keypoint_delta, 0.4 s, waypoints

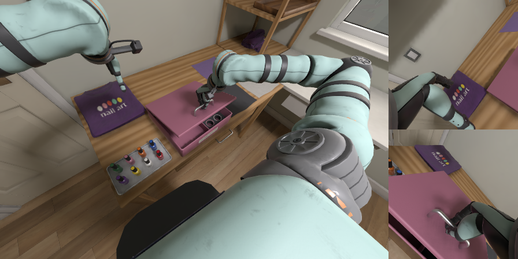R 64 399 367, 14 97 -18, -63 23 75, 0, tips 12 36 103, 18 41 105, 3 38 102. L -223 274 352, 0 100 0, 52 0 -85, 81, tips 13 10 103, 18 -89 104, 3 -89 105. Base. Head -32 52. Camera 591, 5 84 53, 100 -6 0

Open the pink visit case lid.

R494489507506497495506498494t504524487i497480489m501497498 L500501491506504512508497514t500496501i500503501m500503500
